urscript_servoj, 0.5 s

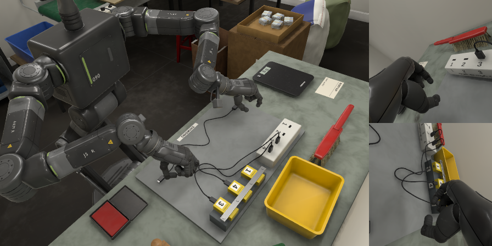R joints 77 52 -72 110 57 -65 12, 531 -196 98, 23 -22 -95, 75 66 3, 13, tips 17 27 106, 17 67 108, 7 44 74, -10 40 66, -21 39 60. L joints 91 23 -96 91 34 -103 101, 597 162 112, 25 27 -93, -74 -57 -37, 15, tips 15 -26 124, 15 -67 125, 6 -44 74, -10 -40 66, -22 -39 60. Torso joints 311. Base. Camera 830 -561 790, -42 57 -71, 85 52 -8
servoj([1.3441, 0.9044, -1.2614, 1.9113, 0.9994, -1.1332, 0.2157]) # right
rq_move(221) # right
set_thumb([0.017, 0.027, 0.106]) # right
set_index([0.017, 0.067, 0.108]) # right
set_middle([0.007, 0.044, 0.074]) # right
set_ring([-0.010, 0.040, 0.066]) # right
set_little([-0.021, 0.039, 0.060]) # right
servoj([1.5945, 0.4039, -1.6710, 1.5872, 0.5858, -1.7924, 1.7685]) # left
rq_move(215) # left
set_thumb([0.015, -0.026, 0.124]) # left
set_index([0.015, -0.067, 0.125]) # left
set_middle([0.006, -0.044, 0.074]) # left
set_ring([-0.010, -0.040, 0.066]) # left
set_little([-0.022, -0.039, 0.060]) # left
set_torso([0.311])
set_base([0.000, 0.000, 0.0000])

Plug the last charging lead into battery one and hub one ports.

servoj([1.2825, 0.8297, -1.2982, 2.1436, 0.6730, -1.5903, 0.8973]) # right
set_middle([0.007, 0.043, 0.073]) # right
set_ring([-0.010, 0.039, 0.065]) # right
set_little([-0.022, 0.040, 0.059]) # right
servoj([1.6838, 0.5152, -1.8508, 1.8333, 0.6267, -1.7722, 1.3407]) # left
set_thumb([0.015, -0.025, 0.124]) # left
set_middle([0.006, -0.044, 0.073]) # left
set_little([-0.021, -0.039, 0.059]) # left
set_base([0.000, 0.000, -0.0001])
